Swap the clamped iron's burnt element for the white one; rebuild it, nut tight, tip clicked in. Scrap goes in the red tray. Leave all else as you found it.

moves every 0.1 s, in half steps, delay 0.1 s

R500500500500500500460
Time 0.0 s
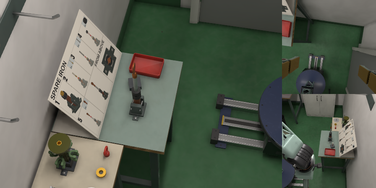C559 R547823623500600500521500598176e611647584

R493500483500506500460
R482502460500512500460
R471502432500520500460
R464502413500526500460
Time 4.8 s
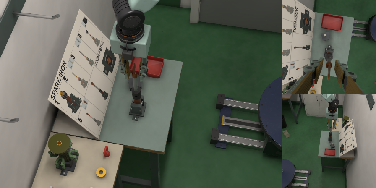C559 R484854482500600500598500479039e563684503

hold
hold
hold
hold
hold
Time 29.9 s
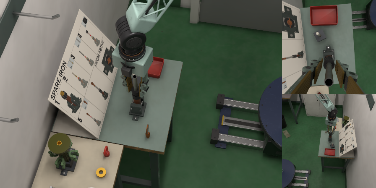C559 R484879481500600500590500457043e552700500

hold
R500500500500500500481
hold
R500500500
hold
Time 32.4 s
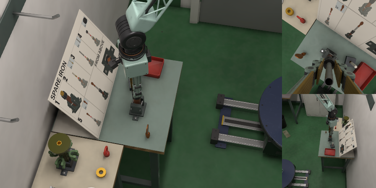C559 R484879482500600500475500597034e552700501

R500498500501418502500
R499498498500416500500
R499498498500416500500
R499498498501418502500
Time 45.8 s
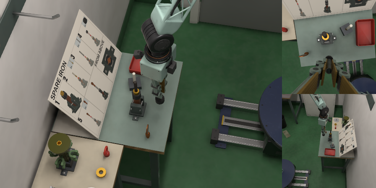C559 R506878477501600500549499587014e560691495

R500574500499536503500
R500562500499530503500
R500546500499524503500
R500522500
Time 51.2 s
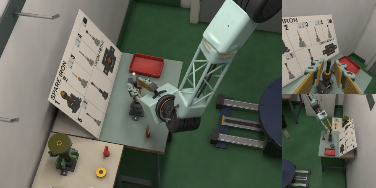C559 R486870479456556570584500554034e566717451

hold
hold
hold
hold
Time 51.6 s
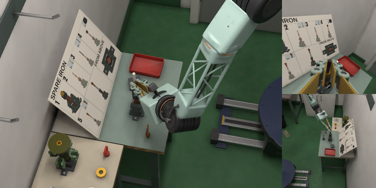C559 R486870479456556570584500554010e566718451

R500496500
R500478500
R500462500497498499500
R501450504493496492500
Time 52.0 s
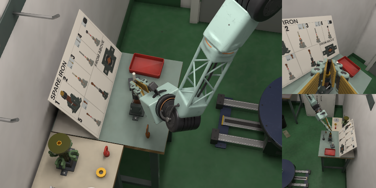C559 R486869479455556570584500554010e567716451

R500452511490494485500
R501470530484490476500
R500492549480488471500
R500510565477486470500
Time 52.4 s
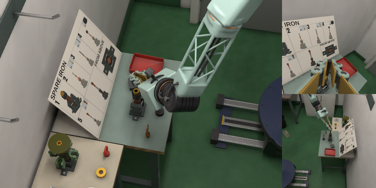C559 R486860483458566562580495560010e570702459

R500516571477486468500
R501520575477486468500
R501522575477488468500
R501520573477488470500
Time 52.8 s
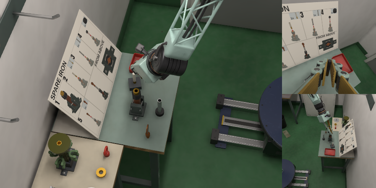C559 R486863498468582547571488569010e566692479

R500520571477486470500
R502518564479488474500
R499516558480490476500
R500518554482490477500
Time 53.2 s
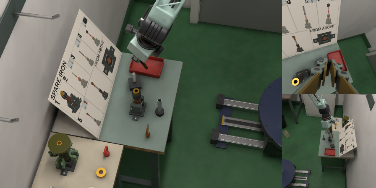C559 R487867512482593532562486577010e561688499

R501522551482488477500
R502524549482488477500
R501528547482488477500
R501534545482488475500
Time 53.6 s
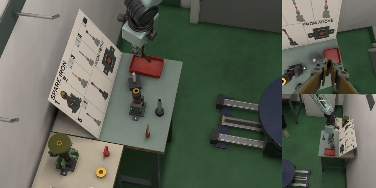C559 R487872522495598519553486584010e556690514

R501544540481488473500
R501548536478486472500
R501554530478486472500
R501558523478486472500
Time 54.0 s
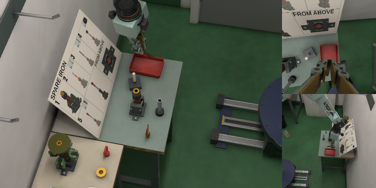C559 R487881530514599506541489590010e547700528

R502566516478486472500
R503572512478486472500
R503568507479488474500
R503560501483490479500
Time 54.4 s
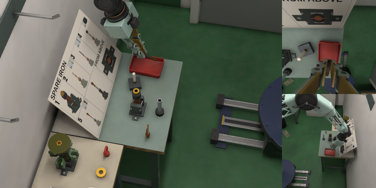C559 R487894534534594493530496595010e536722538

R503540501489494487500
hold
R502502499
hold
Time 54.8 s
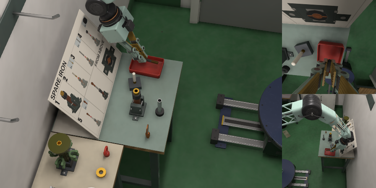C559 R488901534543590488526500596010e531738542

hold
hold
R500522500
R500544500
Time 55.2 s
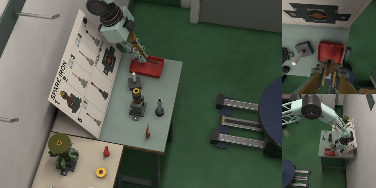C559 R488901534542590488526500596010e531737542

R500552500
R500540500
R500522500501500502500
R500508500
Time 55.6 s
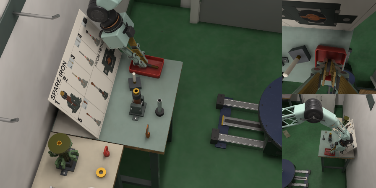C559 R488911534543590488526500596010e529745542

hold
hold
R502500499500500500522
hold
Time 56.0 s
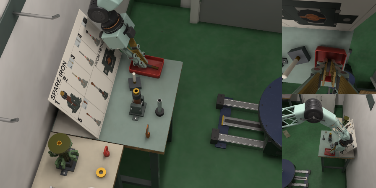C559 R488911534542590489526500596010e529745541

R500500500
hold
hold
hold
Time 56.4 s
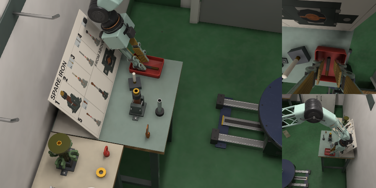C559 R488911534542590489526500596032e529745541

R500484500
R500452500501500504500
R499426496503500512500
R496414489505498519500
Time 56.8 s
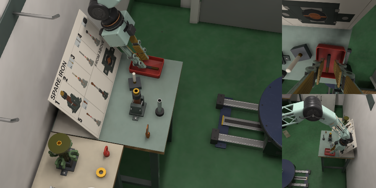C559 R488905534540591489526500596032e530741541

R492420480508498527500
R487430462508500531500
R482446445509500533500
R476470423510500531500
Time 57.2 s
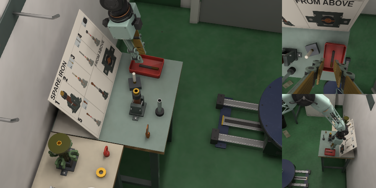C559 R486889528520598494526501597032e539716536

R475488415509500529500
R478498429506500521500
R486498454504500516500
R491500478
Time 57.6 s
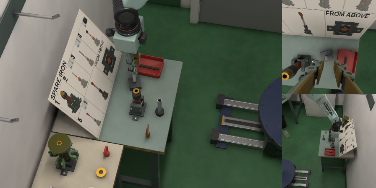C559 R481887512502600500526499597032e545705521

hold
hold
hold
R500528500
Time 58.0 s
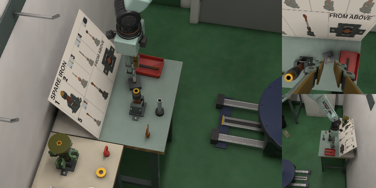C559 R480887510500600500526500597032e546704519

R500556500
R502574499
R502568499
R500556500
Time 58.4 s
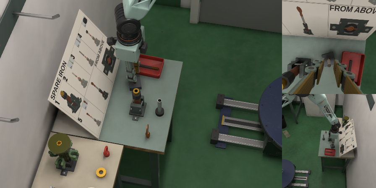C559 R480896510501600500526499597032e542712518

R500542500
R500520500
hold
hold
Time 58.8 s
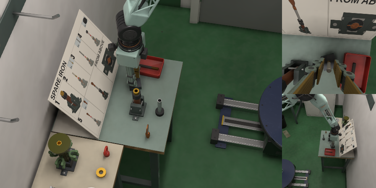C559 R480906510501600500526500597032e539719518

hold
R500500500500500500468
hold
hold
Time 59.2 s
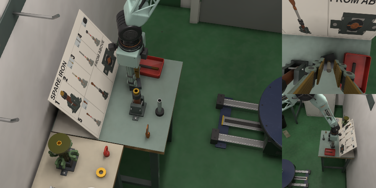C559 R480905510500600500526500597032e539719518

hold
hold
hold
R500496500
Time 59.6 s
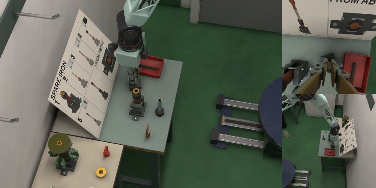C559 R480905510500600500526500597010e539719518

R500478500
R500456500
R500434500
R500420500
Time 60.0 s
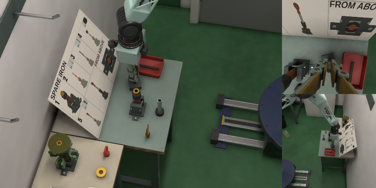C559 R480899510500600500526500597010e541715518

R502408495
R502402488
R501402476
R503406464
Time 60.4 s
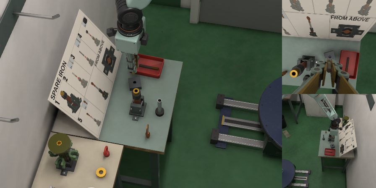C559 R481879509499600500526500597010e548700519

R508420443
R509438425
R510466410
R512490405
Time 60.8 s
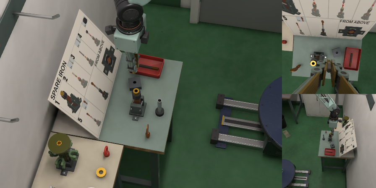C559 R482864496500600500526500596010e557689512

R509512424
R506522450
R502518478
hold
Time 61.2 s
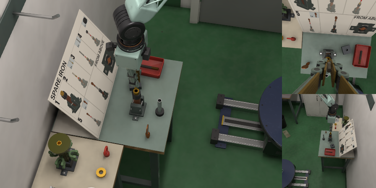C559 R484866482501600502526498597010e558692501

R501498502
hold
R500502500
R500512500
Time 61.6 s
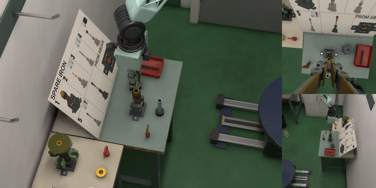C559 R484866481500600500526500597010e557692502

R500520500
R498520501
R500514500
R500512500
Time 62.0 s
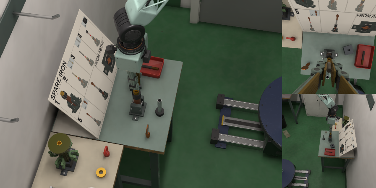C559 R484869481501600500526500597010e556694501

R500512500
R500508500
hold
hold
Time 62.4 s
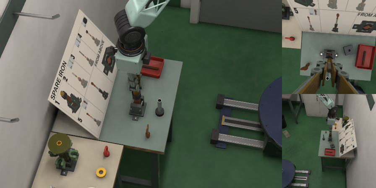C559 R484872481500600500526500597010e555695501

hold
R500510500
R500520500
R500524500
R500516500
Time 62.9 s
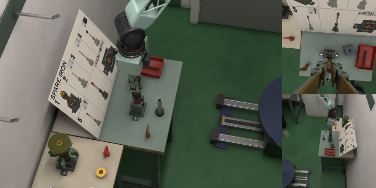C559 R484875481501600500526500597010e554697501

R500508500
hold
hold
R500502500500500500526
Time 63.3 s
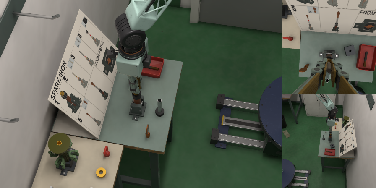C559 R484876481500600500526500597010e553698501

hold
hold
hold
hold
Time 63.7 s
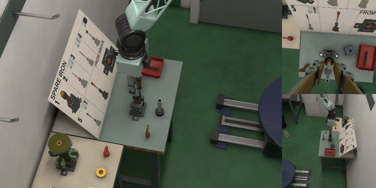C559 R484876481500600500526500597036e553698501

hold
R500482500500494500500
R500450500500482500500
R504420499500474500500
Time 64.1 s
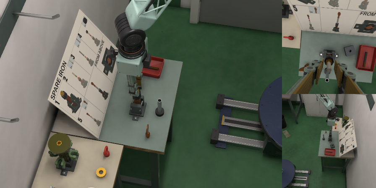C559 R484874481500600500523500597036e554697501

R508410499500468500500
R528426495499464498500
R558458490501464497500
R574496486501464497500
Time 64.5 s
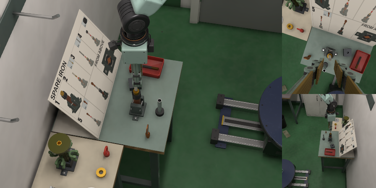C559 R488857481499600499498500600036e562685503

R571526485501464497500
R558548490501464497500
R544562491501464497500
R530574495499464498500
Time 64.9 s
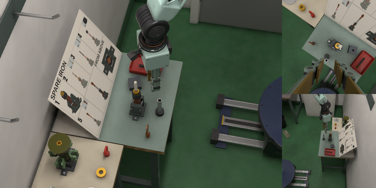C559 R502863478499600500472499596036e567681499

R520588496499464498500
R514584497499470498500
R507566497500478500500
R502538499500488500500
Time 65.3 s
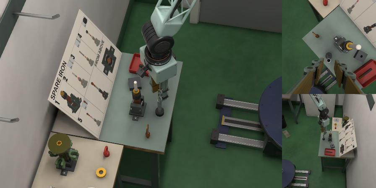C559 R506881477501600500449500586036e560691495

R501514502498494501500
hold
hold
hold
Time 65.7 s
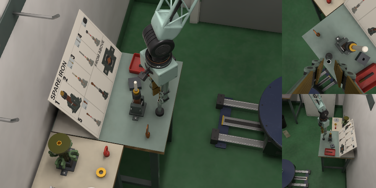C559 R506884477500600500446500584036e558695495

R500530500500488500500
R500558500500476500500
R500578500500468500500
R501570502501470502500
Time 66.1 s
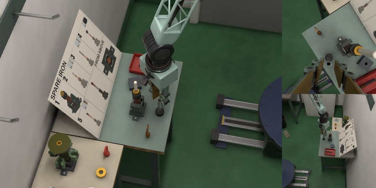C559 R506892477501600500437501577036e555699494

R500556500501480502500
R500542500
R500522500
R500508500499500503500
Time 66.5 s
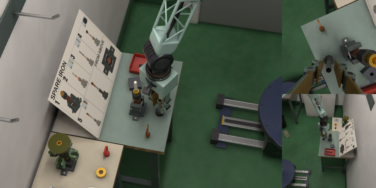C559 R506903477501600501427500569036e549710492

hold
hold
R500498500500500500472
hold
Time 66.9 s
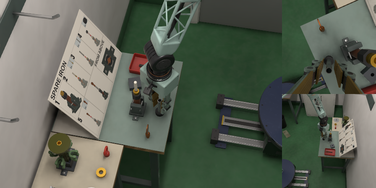C559 R506904477500600500427500569036e549710492

hold
hold
hold
hold
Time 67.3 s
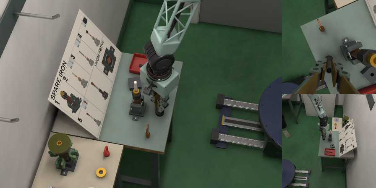C559 R506903477500600500427500569015e549710492

R500498500
R500486500500496500500
R500468500500488500500
R500444500500480500500
R500424500499474498500
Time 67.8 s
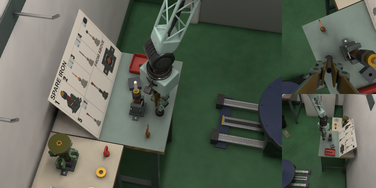C559 R506900477500600500425500566014e551707492

R500406500501470497500
R500398500501466497500
R500394500501464497500
R500394500501464497500
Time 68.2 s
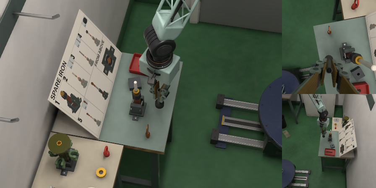C559 R506882477499600500412499548014e559693495

R496396500501466497500
R490400502501466497500
R482410503501464497500
R474420504501462497500
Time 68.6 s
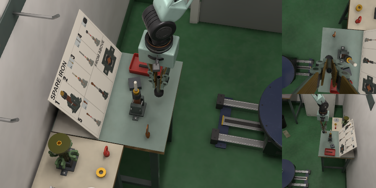C559 R505859477499600500403499523014e570678499

R464434506501464497500
R452446510499466498500
R434464513500464500500
R424482515500466500500
